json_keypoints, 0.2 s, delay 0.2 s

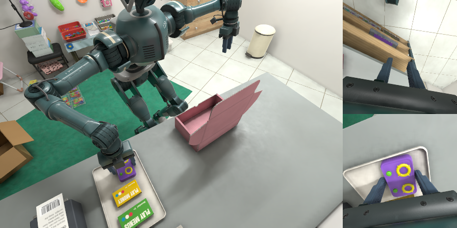R 409 -491 19, 8 -3 -100, 37 93 0, 69. L 373 268 151, 13 0 -99, 0 100 0, 35. Base. Camera 713 -537 661, -42 44 -79, 74 67 -2
{"right": {"points": [399.7, -487.5, 138.2, 392.5, -532.4, 18.6, 425.7, -450.3, 18.6]}, "left": {"points": [356.8, 268.6, 270.0, 372.6, 295.4, 150.9, 372.5, 240.6, 151.2]}, "base": [0.0, 0.0, 0.000]}

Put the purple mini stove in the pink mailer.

{"right": {"points": [399.1, -487.4, 142.1, 394.6, -525.6, 22.5, 422.4, -456.9, 22.5]}, "left": {"points": [356.8, 268.5, 270.0, 372.6, 295.4, 151.0, 372.5, 240.6, 151.2]}, "base": [0.2, 0.1, 0.000]}
